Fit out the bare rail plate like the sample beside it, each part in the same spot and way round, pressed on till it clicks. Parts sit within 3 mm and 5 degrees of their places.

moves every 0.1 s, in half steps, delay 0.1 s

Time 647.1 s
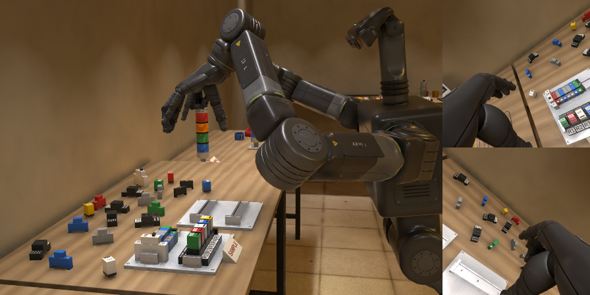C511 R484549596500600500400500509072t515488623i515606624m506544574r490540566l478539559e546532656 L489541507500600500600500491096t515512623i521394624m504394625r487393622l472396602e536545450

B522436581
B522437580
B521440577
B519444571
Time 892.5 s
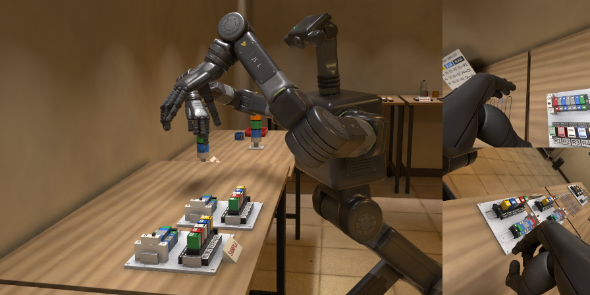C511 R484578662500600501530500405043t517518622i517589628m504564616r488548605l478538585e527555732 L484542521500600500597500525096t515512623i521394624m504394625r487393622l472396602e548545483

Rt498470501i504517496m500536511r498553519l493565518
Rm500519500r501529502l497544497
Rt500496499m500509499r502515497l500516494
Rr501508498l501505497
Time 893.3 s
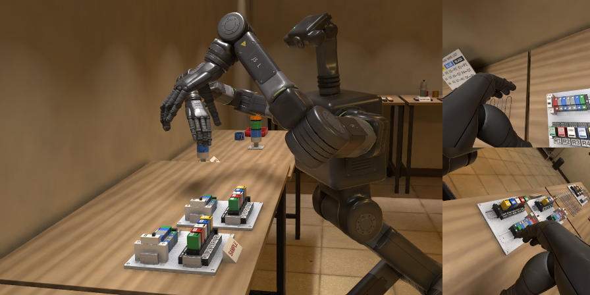C511 R484578662500600501530500405096t515488623i521605624m504606625r487607622l472603603e527555732 L484542521500600500597500525096t515512623i521394624m504394625r487393622l472396602e548545483

hold
hold
hold
hold
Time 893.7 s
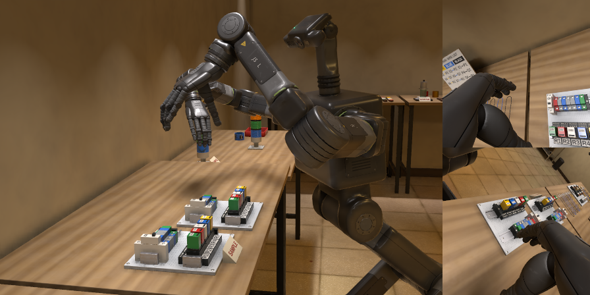C511 R484578662500600501530500405096t515488623i521605624m504606625r487607622l472603603e527555732 L484542521500600500597500525096t515512623i521394624m504394625r487393622l472396602e548545483

hold
hold
hold
hold
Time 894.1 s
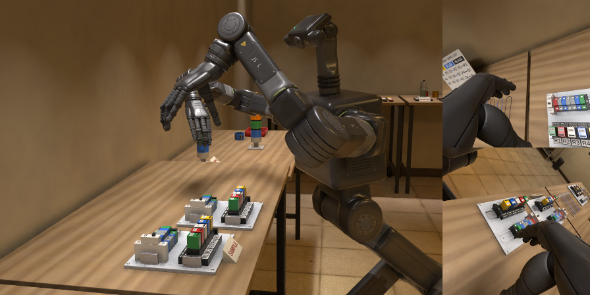C511 R484578662500600501530500405096t515488623i521605624m504606625r487607622l472603603e527555732 L484542521500600500597500525096t515512623i521394624m504394625r487393622l472396602e548545483

done
